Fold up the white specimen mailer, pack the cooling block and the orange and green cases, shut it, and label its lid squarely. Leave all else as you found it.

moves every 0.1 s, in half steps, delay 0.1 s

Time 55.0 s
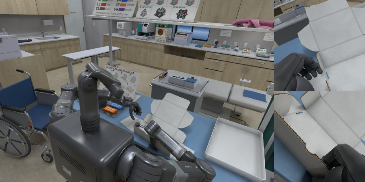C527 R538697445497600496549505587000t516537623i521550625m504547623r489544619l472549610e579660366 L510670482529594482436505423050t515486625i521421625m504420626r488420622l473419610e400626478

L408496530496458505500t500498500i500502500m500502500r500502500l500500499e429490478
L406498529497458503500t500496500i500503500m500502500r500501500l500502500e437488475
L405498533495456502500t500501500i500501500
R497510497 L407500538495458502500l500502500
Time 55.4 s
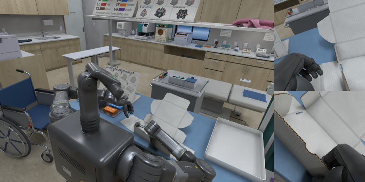C527 R538697445497600496549505587000t516537623i521550625m504547623r489544619l472549610e579660366 L495669487532594487456502410040t515480624i521426626m504424625r488424622l473421609e389624474

R496506499497498501500 L422502538496466500500i500499500
R498498499495496502500t500532484i498480489m501496498 L440508532498476499500t500501500
R499486502494494504500 L452516528498484495500
R502470505491494505500e507476514 L457522526499486493500
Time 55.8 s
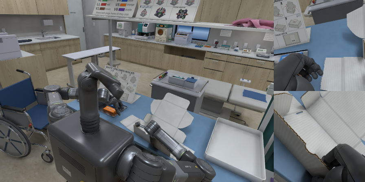C527 R538697445496600494548507587000t515537623i521550625m504547623r489544619l472549610e579660366 L478671494535593492479500402040t515480624i521426626m504426625r488425622l473423609e376624466

R504452506491492507500e510466519 L463530522497488490500
R506442507489492506500 L468534520498490488500
R508440507488490508500 L476540512499494487500
R507440509488490508500 L482538508499496487500
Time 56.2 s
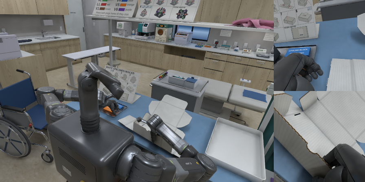C527 R538690446493599489544513589000t515537623i520550625m504548623r489545620l472549610e581655369 L472676498541591494486499401040t515480624i521426626m504426625r488425622l473423609e371625463

R504460506 L490526503
hold
R501496498
hold
